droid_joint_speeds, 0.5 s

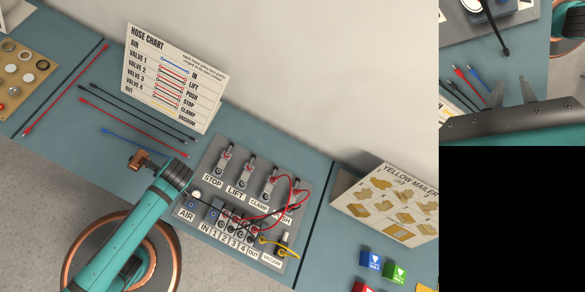R joints -10 -20 120 13 84 -97, 421 115 95, -10 22 -97, -96 -27 4, 33. Base. Camera 369 -26 961, 33 9 -94, 68 -72 17

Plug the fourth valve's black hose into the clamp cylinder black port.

[0.10, 0.02, 0.13, -0.07, -0.15, -0.10, 0.70, 0.000, 0.000, 0.000]
